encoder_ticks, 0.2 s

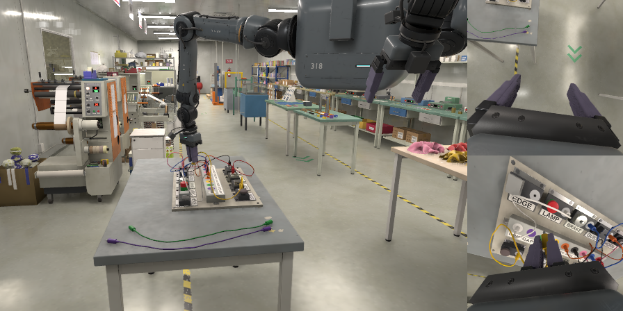R joints -19 105 -86 95 8 10 -77, -51 -672 1007, -14 1 -99, -19 -98 2, 13. L joints 129 52 -116 127 -69 50 -156, 307 182 1352, -41 -29 -87, -57 82 0, 94. Torso joints 659. Base. Camera 1130 310 1408, -81 -53 -24, -55 84 1
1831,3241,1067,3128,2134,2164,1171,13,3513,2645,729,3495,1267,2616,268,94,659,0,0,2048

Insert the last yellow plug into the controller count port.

1802,3219,1090,3098,2031,2189,1149,0,3514,2645,729,3495,1267,2616,268,94,659,0,0,2048
